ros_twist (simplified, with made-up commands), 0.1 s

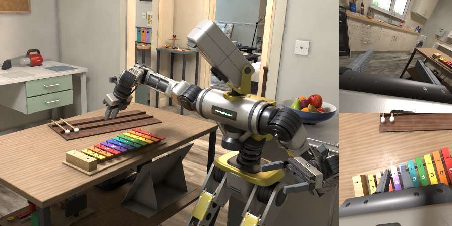R 329 -429 1000, 6 -52 -85, -99 -12 1, 28. L 278 341 997, 91 -42 -7, -41 -91 8, 110. Base. Camera 1208 861 1492, -66 -69 -29, -73 68 4

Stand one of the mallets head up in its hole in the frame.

right_twist: {linear: {x: 0.042, y: -0.259, z: -0.074}, angular: {x: -0.14, y: 0.01, z: -0.17}}
right_gripper: {position: 0.028}
left_twist: {linear: {x: 0.000, y: 0.000, z: 0.000}, angular: {x: 0.00, y: 0.00, z: 0.00}}
left_gripper: {position: 0.110}
cmd_vel: {linear: {x: 0.000, y: 0.000}, angular: {z: 0.00}}
